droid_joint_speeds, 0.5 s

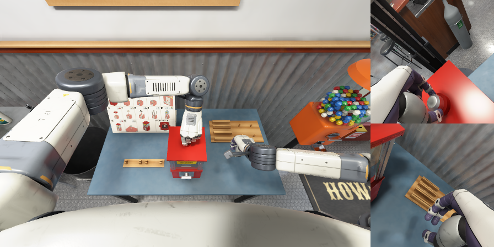R joints 47 63 -95 126 6 -62 90, 399 -230 222, 0 0 -100, 100 0 0, 15, tips 15 32 124, 23 62 126, 6 62 126, -10 40 66, -21 39 60. L joints 79 8 -100 80 114 -94 -119, 410 -7 325, 0 -1 -100, 99 -16 0, 13, tips 15 -28 124, 15 -66 125, 6 -45 63, -10 -43 56, -22 -42 51. Torso joints 944. Base. Head 0 56. Camera 121 0 864, 56 0 -83, 0 -100 0

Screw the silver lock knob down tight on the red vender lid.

[0.00, -0.01, 0.00, -0.01, 0.00, 0.00, 0.00, 0.85, 0.000, 0.000, 0.000, 0.000, 0.000, 0.000, 0.000, 0.000, 0.000, 0.000, 0.000, 0.000, 0.000, 0.000, 0.000, 0.08, -0.21, -0.14, 0.07, -0.31, -0.28, -0.79, 0.82, 0.001, 0.024, 0.004, -0.004, -0.028, 0.006, 0.000, 0.000, 0.000, 0.000, 0.003, 0.000, 0.000, 0.000, 0.000, 0.002, 0.000, 0.000, 0.000, 0.00, 0.00]
